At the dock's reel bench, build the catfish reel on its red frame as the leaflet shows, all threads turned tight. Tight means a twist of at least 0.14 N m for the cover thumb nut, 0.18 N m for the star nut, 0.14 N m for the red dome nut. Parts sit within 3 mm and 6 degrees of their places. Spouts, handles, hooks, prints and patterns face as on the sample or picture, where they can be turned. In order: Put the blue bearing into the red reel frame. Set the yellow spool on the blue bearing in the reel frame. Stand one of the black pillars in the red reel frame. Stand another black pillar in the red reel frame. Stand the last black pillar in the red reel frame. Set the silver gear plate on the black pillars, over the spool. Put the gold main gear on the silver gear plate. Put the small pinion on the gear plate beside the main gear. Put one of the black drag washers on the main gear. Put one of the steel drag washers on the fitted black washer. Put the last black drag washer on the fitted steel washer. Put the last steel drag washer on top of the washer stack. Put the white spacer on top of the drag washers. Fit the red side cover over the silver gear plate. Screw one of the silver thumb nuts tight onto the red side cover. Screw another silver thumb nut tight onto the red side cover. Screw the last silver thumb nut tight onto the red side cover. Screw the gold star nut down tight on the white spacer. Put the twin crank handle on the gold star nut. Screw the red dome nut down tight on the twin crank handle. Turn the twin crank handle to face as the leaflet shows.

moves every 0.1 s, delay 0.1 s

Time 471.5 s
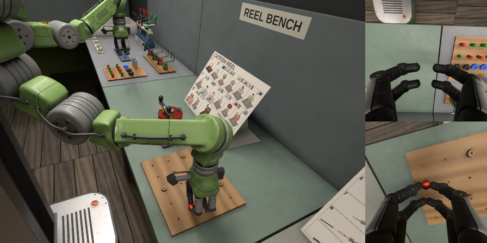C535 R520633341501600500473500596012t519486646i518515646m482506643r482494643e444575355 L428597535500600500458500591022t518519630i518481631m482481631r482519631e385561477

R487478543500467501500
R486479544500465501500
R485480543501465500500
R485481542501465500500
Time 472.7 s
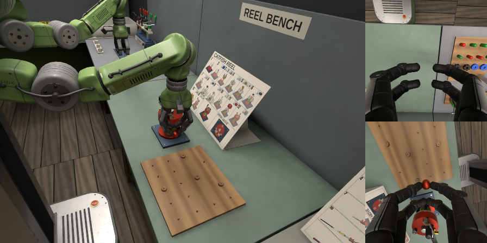C535 R500607395500600499403500476012t519486646i518515646m482506643r482494643e429563369 L428597535500600500458500591022t518519630i518481631m482481631r482519631e385561477

R485481535501465500500e501495510
R485481535501465500500e502492511
R485482534500465500500e503492512
R486482533500466500500e504492513
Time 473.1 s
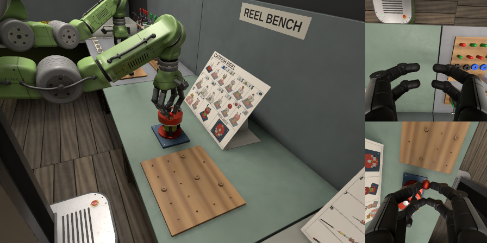C535 R494599410501600500427500431012t519486646i518515646m482506643r482494643e429560373 L428597535500600500458500591022t518519630i518481631m482481631r482519631e385561477

R487485533501466501500e505492514
R487490533501466501500
R488501531500467500500
R490512527501471500500
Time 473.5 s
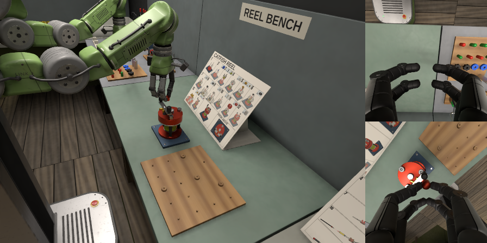C535 R488594425500600500471500404012t519486646i518515646m482506643r482494643e430556379 L428597536500600500458500591022t518519630i518481631m482481631r482519631e385560477

R493520517501481500500
R496523507501491500500 L499499499
R499515501
hold
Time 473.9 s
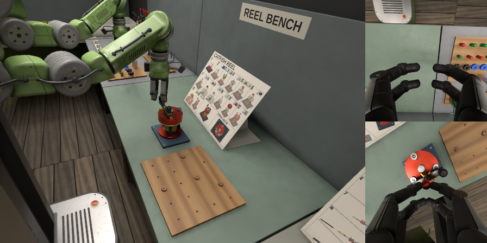C535 R485603432500600500495500400012t519486646i518515646m482506643r482494643e430560382 L428597536500600500458500591022t518519630i518481631m482481631r482519631e385560477

hold
hold
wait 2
R499500498
R499500497
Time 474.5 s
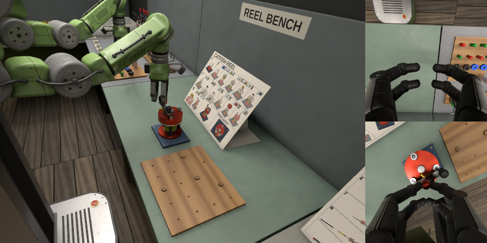C535 R485603432500600500494500400012t519486646i518515646m482506643r482494643e430561382 L428597536500600500458500591022t518519630i518481631m482481631r482519631e385560477

hold
hold
R500499499
hold
R500502499
